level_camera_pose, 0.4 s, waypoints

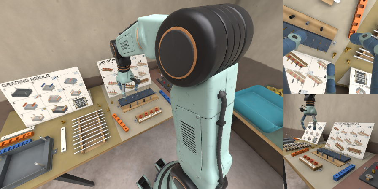R -88 419 446, 0 100 0, -93 0 -37, 80, tips 0 -54 147, 39 22 147, -39 22 147. Base. Camera 638, 0 71 71, 100 0 0
R478605361500600500407500463080t500500500i500500500m500500500 B500500500

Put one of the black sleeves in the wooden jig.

R478610364499600500403499478045t500517500i483490500m517490500
